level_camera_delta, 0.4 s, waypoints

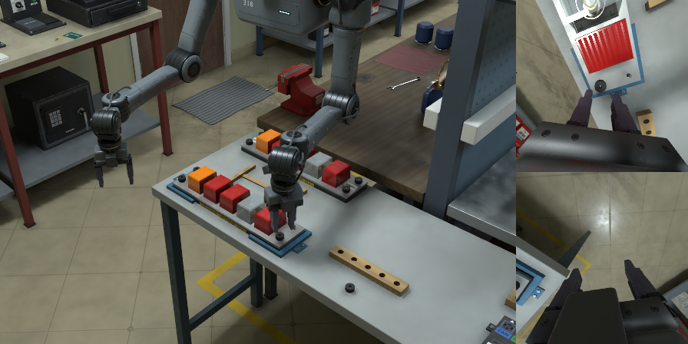R -450 1092 1565, 0 100 0, -99 0 -16, 80. L 56 1069 1314, -1 100 0, 96 1 29, 36. Base. Camera 1154, -1 56 83, 100 1 0

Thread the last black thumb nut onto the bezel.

R500500499 L609512394500500500502 B500500500
